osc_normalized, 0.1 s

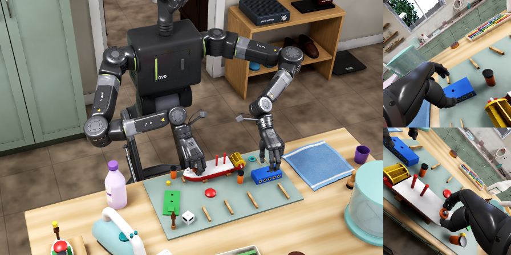R 484 -46 61, -1 2 -100, 99 16 0, 29, tips 15 25 125, 24 69 125, 7 68 125, -10 43 56, -22 42 50. L 578 212 76, 27 -10 -96, -96 -3 -27, 65, tips 15 -7 124, 24 -86 126, 6 -87 125, -10 -40 66, -21 -39 60. Base. Camera 1788 -595 1429, -71 29 -64, 37 93 1

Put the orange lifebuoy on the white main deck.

[0.001, -0.036, 0.057, 0.002, -0.011, 0.014, 0.15, 0.000, -0.010, 0.000, 0.000, 0.006, 0.000, 0.000, 0.012, 0.000, -0.002, -0.003, 0.011, 0.002, -0.014, 0.015, -0.002, 0.002, 0.001, 0.000, 0.000, 0.000, -0.35, 0.000, 0.000, 0.000, 0.000, 0.000, 0.000, 0.000, 0.000, 0.000, 0.000, 0.000, 0.000, 0.000, 0.000, 0.000, 0.000, 0.000, 0.000]
